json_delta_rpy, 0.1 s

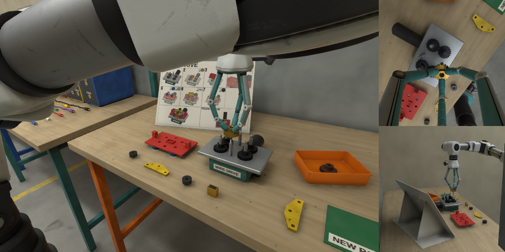R 452 -413 973, 0 0 -100, -100 3 0, 15, tips 0 -14 199, 12 7 199, -12 7 200. Base. Camera -4 -593 1205, 74 52 -42, 55 -83 -5

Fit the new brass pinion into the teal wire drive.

{"arm": {"position": {"x": 0.0, "y": 0.0, "z": -3.8}, "grip": 0.00}}
